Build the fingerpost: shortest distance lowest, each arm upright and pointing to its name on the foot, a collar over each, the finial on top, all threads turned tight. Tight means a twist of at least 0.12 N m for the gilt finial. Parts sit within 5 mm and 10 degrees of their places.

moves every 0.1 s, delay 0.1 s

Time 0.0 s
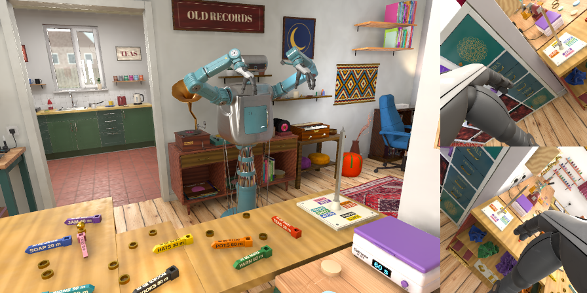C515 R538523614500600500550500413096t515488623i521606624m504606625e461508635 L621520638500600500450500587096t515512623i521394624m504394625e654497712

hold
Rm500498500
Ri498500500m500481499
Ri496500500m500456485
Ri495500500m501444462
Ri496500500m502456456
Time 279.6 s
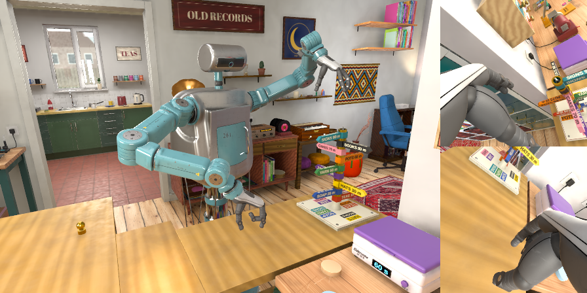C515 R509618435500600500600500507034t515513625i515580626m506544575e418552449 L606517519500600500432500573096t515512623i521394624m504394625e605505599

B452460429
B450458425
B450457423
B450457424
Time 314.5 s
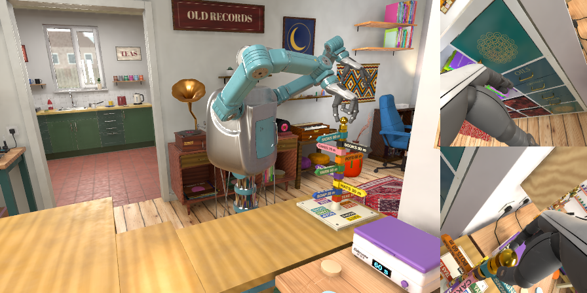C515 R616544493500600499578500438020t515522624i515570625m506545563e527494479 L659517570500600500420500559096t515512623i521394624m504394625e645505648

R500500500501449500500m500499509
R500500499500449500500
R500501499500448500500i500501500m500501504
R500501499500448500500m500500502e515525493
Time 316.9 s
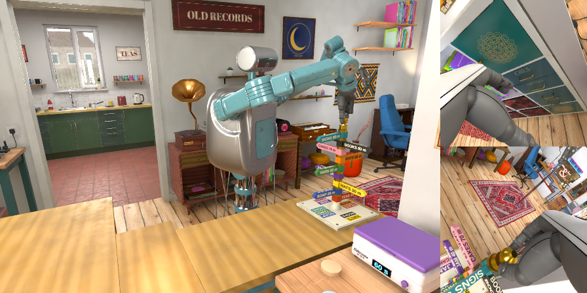C515 R616544493499600499580501560012t516528624i515566625m507543567e528511471 L659516570500600500420500560096t515512623i521394624m504394625e645505648

R500499500501553499500
R500499500500552499500e491468512
R500499501500552500500m500501498
R500499501501552500500
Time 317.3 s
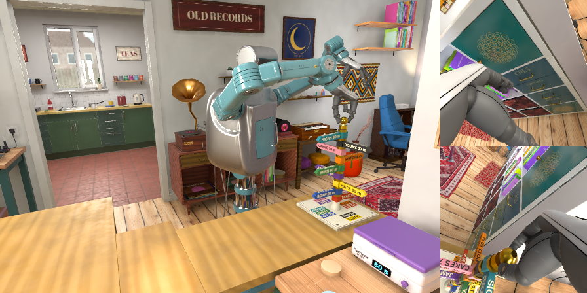C515 R616544493500600499599500488012t516528624i515565625m507543565e523499475 L659517570500600500420500559096t515512623i521394624m504394625e645505648

R501499500501552499500e522471525
R501499500500553499500
R501499500500553500500
R501499500500553500500e539485533
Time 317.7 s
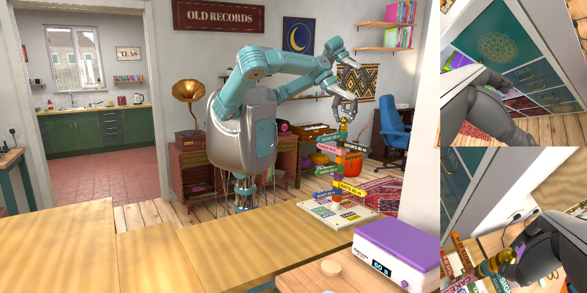C515 R616544493501600500563500422012t515527624i515565625m507544563e534489486 L659517570500600500420500559096t515512623i521394624m504394625e645505648

R501499500500553500500
R501499500500553501500
R501499500500547501500t501511497i501490497e537505528
R501499500500538500500t501500500i500501500
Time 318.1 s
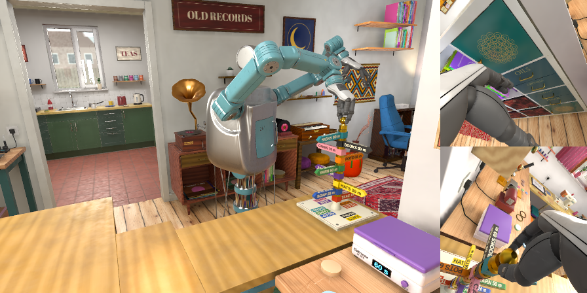C515 R616544493500600500492500400013t514527624i515564625m507544563e549487500 L659517571500600500420500559096t515512623i521394624m504394625e645505648

Rt501499500
R500499501501494500500t501499500i500502500
R500500501501472501500t501499500i500502500
R500500500501458501500t501498500i500502500e469493479
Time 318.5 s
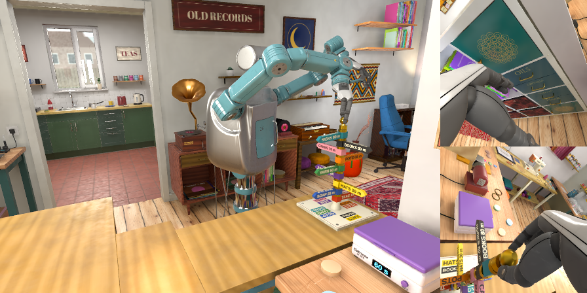C515 R616544493501600499479500402017t515524624i515567625m507544563e549487499 L660517570500600500420500559096t515512623i521394624m504394625e645505648

R500500500500451500500
R500500501500448500500
R499500501501448500500e460509468
R499501500501448500500t500499500i500502500m500499504
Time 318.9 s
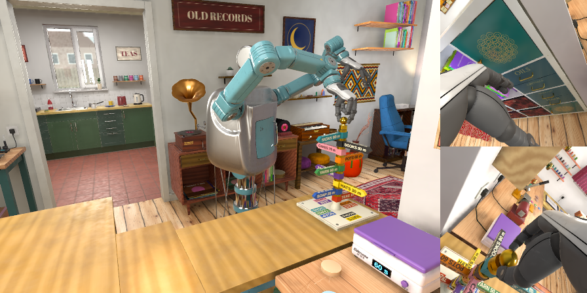C515 R616544493500600500549500413019t515523624i515569625m507544563e533488486 L659517570500600500420500560096t515512623i521394624m504394625e645505648

R500500500500448500500m500500506
R500500500500449500500i500502500m500501507
R500500499500449500500m500500506e482529478
R500501499500450500500i500501500m500499505
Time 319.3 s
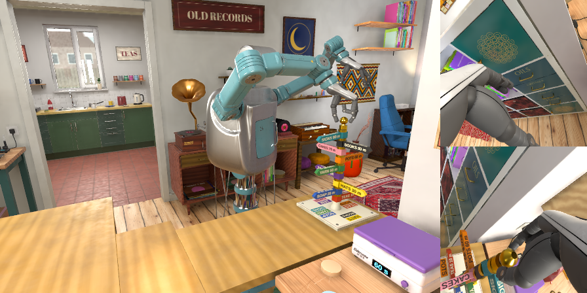C515 R616544493500600500596500471021t515522624i515571625m507544569e523499474 L659517570500600500420500559096t515512623i521394624m504394625e645505648

R500500499500450500500
R500500499500449500500m500500502
R501501499500448500500e524524497
R501501500500447500500
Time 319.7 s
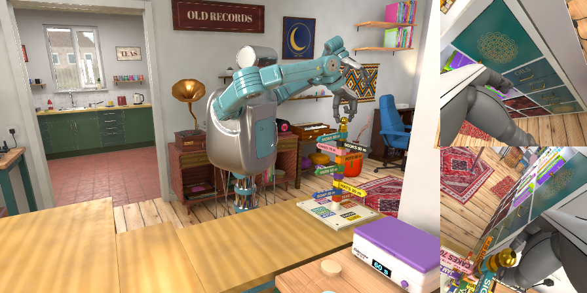C515 R616544493500600500590500543021t515522624i515572625m507543573e528511471 L659517570500600500420500559096t515512623i521394624m504394625e645505648

R501500501500447500500
R500501501499448500500e547506519
R500501501499452500500t500504500i500496500
R500500500499461500500
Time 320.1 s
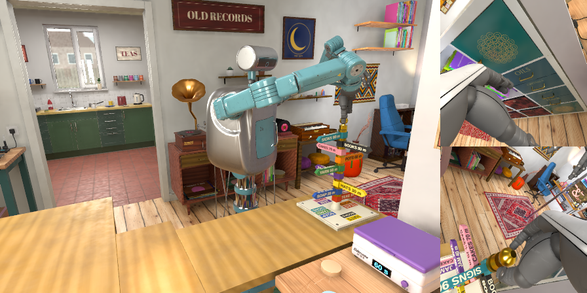C515 R616544493501600501535499594021t515522624i515572625m507543574e546515478 L659517570500600500420500559096t515512623i521394624m504394625e645505648

R500500501499473500500
R499500500499487501500t500503500i500496500
R499500500t500503500
Rt500498500i500499500
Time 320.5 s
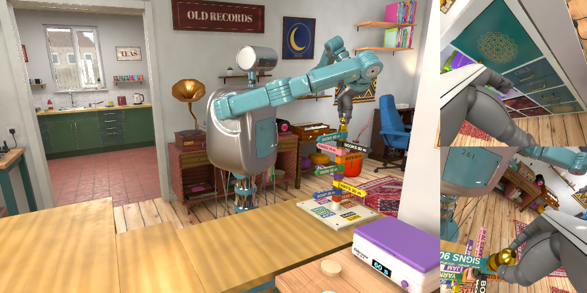C515 R616544493500600501503499600015t515526624i515568625m507543574e554516485 L659517570500600500420500559096t515512623i521394624m504394625e645505648

Rt501506499i501493499
R500500500499504500500t502517495i503483495m500500497
R500500499499512500500t503529490i505472489
R500499499500522500500t503532487i505470486m500500497
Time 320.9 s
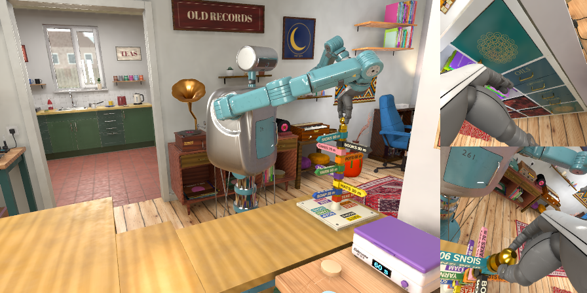C515 R616544493500600500508500600013t515527624i516565625m507544572e552516483 L660517571500600500420500559096t515512623i521394624m504394625e645505648

R499499499500532500500t504532488i503469486m500500497e463496478
R499499500500538499500t506531488m500500497
R500498500500540499500t507531487m500500497
R500498499501539500500t507532487m500500497
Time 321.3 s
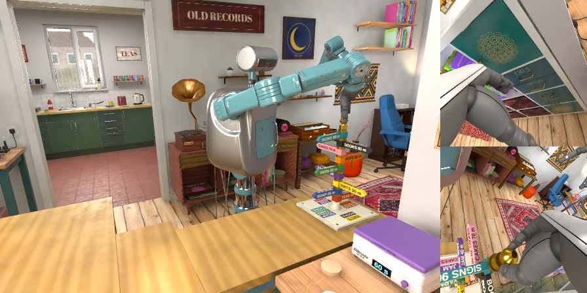C515 R616544493500600499552501585011t513528624i517565625m507544569e537514473 L659517570500600500420500560096t515512623i521394624m504394625e645505648

R500498499501539499500
R500499500500539499500m500500497e471484496
R500499500500539499500
R500499500501539500500
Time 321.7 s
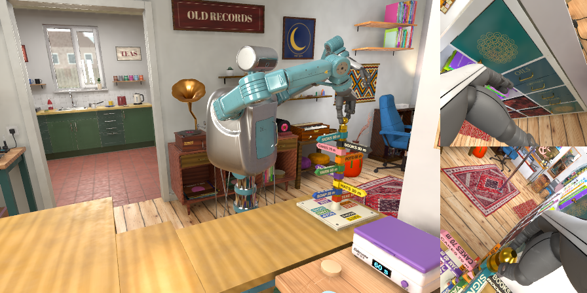C515 R616544493500600499590500543011t516528624i516565625m507544565e525508471 L659516570500600500420500560096t515512623i521394624m504394625e645505648

R500499500501539500500m500501498
R500498501500540500500e495473512
R500499501500540499500
R501499501500539499500
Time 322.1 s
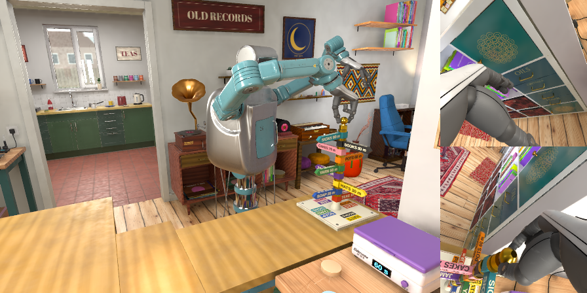C515 R616544493500600499599500487012t516528624i516565625m507545563e522498475 L659517570500600500420500559096t515512623i521394624m504394625e645505648

R501499500501539500500e514476519
R501499500501540500500
R501499500500540500500
R501499500500539500500
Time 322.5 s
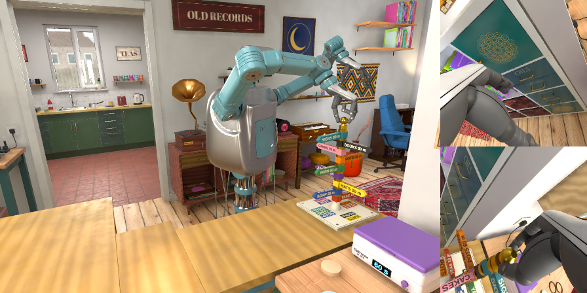C515 R616544493500600500576500435012t515528624i516565625m507545563e530489484 L659517570500600500420500559096t515512623i521394624m504394625e645505648

R501499500500539500500e528486525
R501499500500540500500
R501499500500540500500
R501499500500540500500
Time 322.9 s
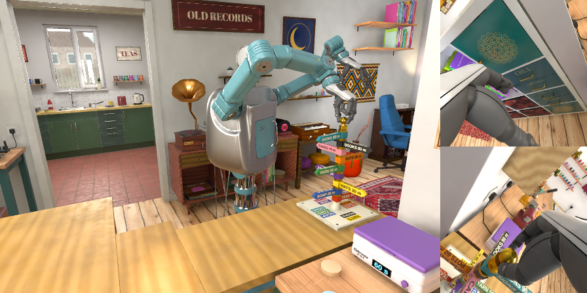C515 R616544493500600500528500404012t515528624i516565625m507545563e541486494 L659517571500600500420500559096t515512623i521394624m504394625e645505648

R501499500500540500500e531503525
R501499500500536500500t503519494i502483494
R501499500500529500500t500502500i500498500
Rt500499500i500501500
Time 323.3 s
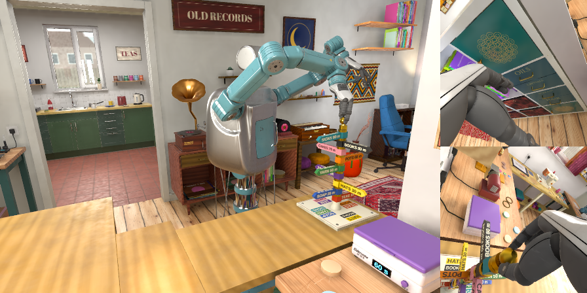C515 R616544493501600499475500403012t514528624i516565625m507545563e552488503 L659517571500600500420500559096t515512623i521394624m504394625e645505648

R501499499501494501500t501499500i501501500
R500500500501474501500t502499500i501502500
R500500500501458500500t501499500i500502500e468491478
R499500500500451500500t501497500i500504500
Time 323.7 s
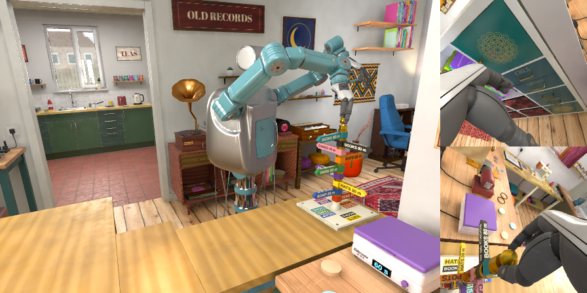C515 R616544493500600500492500400017t515525624i516568625m507545563e546486498 L660517570500600500420500559096t515512623i521394624m504394625e645505648

R499500500500448500500t500497499i500502500
R500500501501448500500i500500499e460509468
R500501501501448500500t500498500i499500500m500499504
R500500500500448500500t500499500i499501500m500499507
